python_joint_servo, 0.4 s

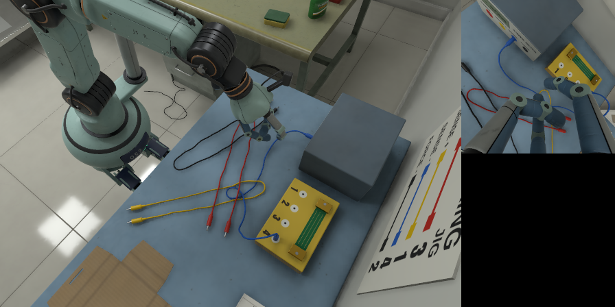R joints -14 0 92 0 44 86, 560 133 176, 48 16 -86, 29 -96 -2, 28, tips 0 28 102, 17 9 146, -16 10 147. Torso joints 55. Base. Camera 723 -209 744, -33 37 -87, 81 58 -6
arm.servo_j([-0.239, 0.008, 1.600, 0.002, 0.771, 1.495])
arm.gripper.move(0.028)
arm.move_thumb(0.000, 0.028, 0.102)
arm.move_index(0.017, 0.009, 0.146)
arm.move_middle(-0.016, 0.010, 0.147)
torso.move(0.055)
base.move(0.000, 0.000, 0.000)

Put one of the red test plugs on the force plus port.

arm.servo_j([-0.228, 0.018, 1.568, -0.137, 0.863, 1.071])
arm.move_thumb(0.000, 0.028, 0.103)
arm.move_index(0.017, 0.009, 0.147)
